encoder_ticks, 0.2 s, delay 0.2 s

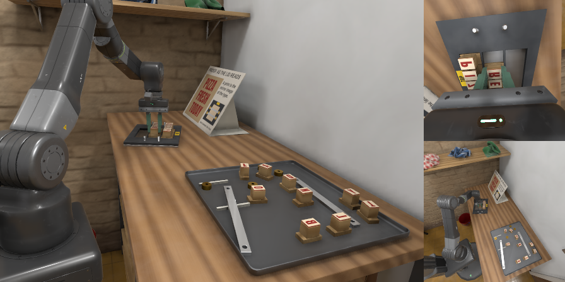R joints -49 46 68 -1 66 -11, 491 401 40, 1 -1 -100, -88 48 -1, 29. Torso joints 444. Base. Camera 78 -677 365, 51 80 -31, 85 -52 5
1485,2573,2824,2039,2795,1919,29,444,0,0,2048

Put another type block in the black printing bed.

1486,2576,2820,2045,2798,1916,40,444,0,0,2048
